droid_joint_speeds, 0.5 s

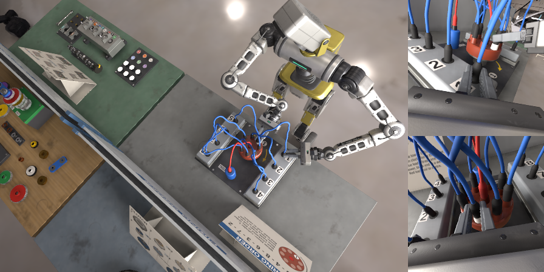R joints 79 8 -111 114 9 -100 -68, 454 22 132, 91 2 -41, 3 -100 0, 17. L joints 5 64 -40 109 -6 22 -126, 420 170 89, 57 -81 -13, -82 -57 0, 16. Torso joints 472. Base. Camera 878 301 1539, -17 -34 -92, -64 75 -16

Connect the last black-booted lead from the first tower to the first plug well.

[0.00, 0.00, 0.00, -0.01, 0.00, 0.00, 0.00, 0.76, 0.00, 0.00, 0.00, 0.00, -0.01, 0.00, 0.00, 0.76, 0.000, 0.000, 0.000, 0.000]
